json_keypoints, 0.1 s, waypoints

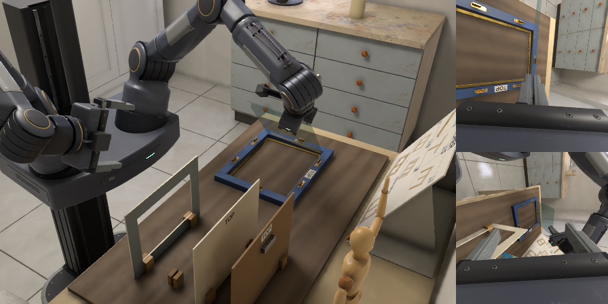R 373 -173 294, -10 88 -47, -6 47 88, 110. L 523 253 191, -36 58 -73, -6 77 64, 3. Base. Camera 1031 -653 794, -52 64 -56, 78 63 1
{"right": {"points": [385.1, -278.6, 350.8, 377.0, -203.9, 236.9, 369.4, -143.0, 351.5]}, "left": {"points": [566.2, 183.1, 279.1, 521.9, 261.2, 198.7, 523.3, 243.9, 184.3]}, "base": [0.0, 0.0, 0.000]}

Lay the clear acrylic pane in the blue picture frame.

{"right": {"points": [385.1, -278.0, 351.0, 376.9, -203.4, 237.0, 369.4, -142.4, 351.6]}, "left": {"points": [556.2, 181.7, 273.2, 514.9, 259.6, 191.1, 516.7, 244.4, 178.3]}, "base": [0.2, -0.2, 0.000]}
